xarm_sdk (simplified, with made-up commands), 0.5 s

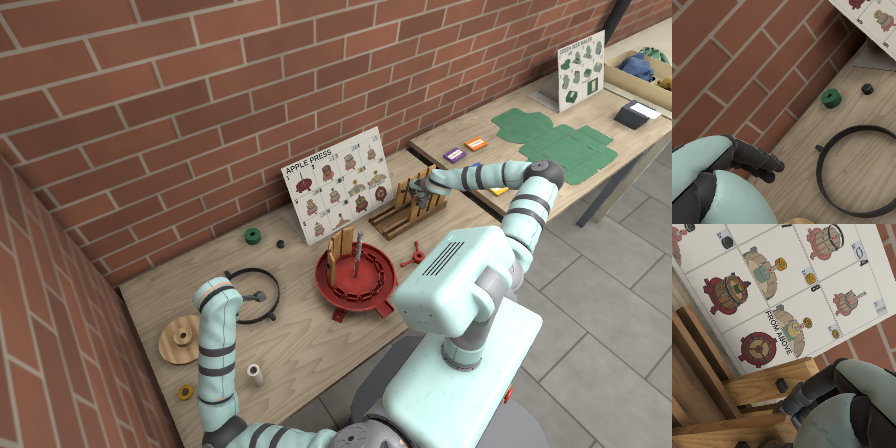R 438 -567 141, -7 -28 -96, 97 -23 0, 7, tips 13 29 104, 18 48 105, 3 49 105. L 528 167 270, -3 -4 -100, -94 34 1, 81, tips 13 10 103, 18 -89 104, 3 -90 105. Base. Camera 63 346 1092, 41 -50 -76, -75 -66 3
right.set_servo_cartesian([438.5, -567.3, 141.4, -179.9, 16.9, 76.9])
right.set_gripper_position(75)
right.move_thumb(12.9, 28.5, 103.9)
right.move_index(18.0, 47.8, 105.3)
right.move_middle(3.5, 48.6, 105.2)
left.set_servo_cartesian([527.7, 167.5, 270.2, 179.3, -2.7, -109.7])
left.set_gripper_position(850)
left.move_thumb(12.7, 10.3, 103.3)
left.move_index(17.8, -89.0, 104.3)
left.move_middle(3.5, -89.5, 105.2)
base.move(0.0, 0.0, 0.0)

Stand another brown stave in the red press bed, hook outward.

right.set_servo_cartesian([436.5, -544.0, 191.1, -179.9, 16.9, 74.9])
right.set_gripper_position(0)
right.move_thumb(13.7, 38.0, 100.5)
right.move_index(17.0, 40.8, 102.3)
right.move_middle(3.4, 44.6, 103.2)
base.move(0.0, -0.1, 0.0)
